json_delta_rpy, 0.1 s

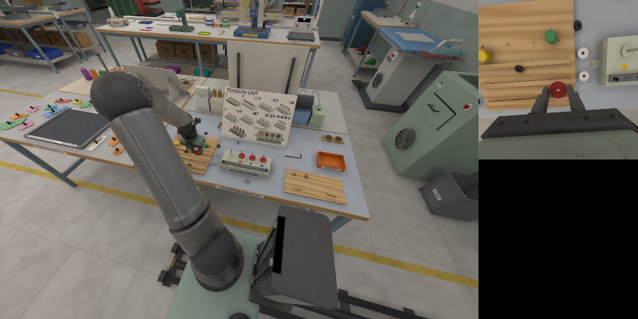R 314 -443 95, 0 -15 -99, -100 -2 0, 36. Base. Camera -48 75 735, 16 -62 -77, -97 -25 0

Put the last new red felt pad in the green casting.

{"arm": {"position": {"x": -21.3, "y": -9.5, "z": 3.4}, "rotation": {"roll": 1.3, "pitch": 0.1, "yaw": 0.0}, "grip": 0.27}}
